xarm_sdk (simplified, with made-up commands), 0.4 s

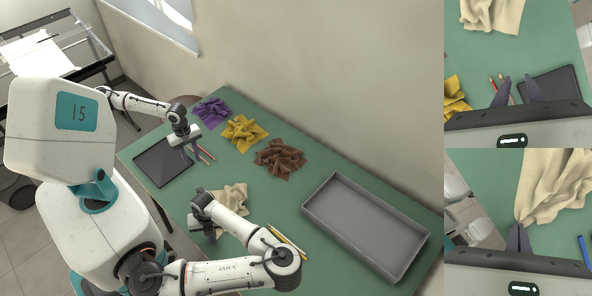R 289 -140 14, 0 -1 -100, 81 -58 1, 2. L 445 158 67, 0 -12 -99, -97 24 -3, 38. Base. Camera 82 -532 1025, 40 52 -76, 74 -67 -7
right.set_servo_cartesian([289.3, -140.4, 14.1, 179.6, 0.1, 54.3])
right.set_gripper_position(16)
left.set_servo_cartesian([444.9, 157.8, 66.8, -178.1, -6.9, -104.1])
left.set_gripper_position(255)
base.move(0.0, 0.0, 0.0)

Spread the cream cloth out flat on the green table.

right.set_servo_cartesian([289.5, -140.2, 12.4, 179.7, 0.0, 54.4])
right.set_gripper_position(24)
left.set_servo_cartesian([407.1, 80.6, 69.9, -178.9, -2.2, -112.9])
left.set_gripper_position(285)
base.move(-0.1, 0.0, 0.0)
